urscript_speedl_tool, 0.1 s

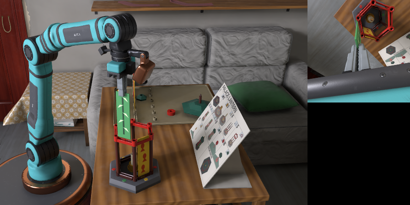R -104 524 1087, 0 100 0, 42 0 91, 3. Base. Camera 931, 0 46 89, 100 0 0

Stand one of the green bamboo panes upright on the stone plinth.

speedl(in_tool([-0.001, 0.009, 0.031, 0.00, 0.00, 0.00]), a=5)
rq_move(255)
set_base([0.000, 0.000, 0.00])
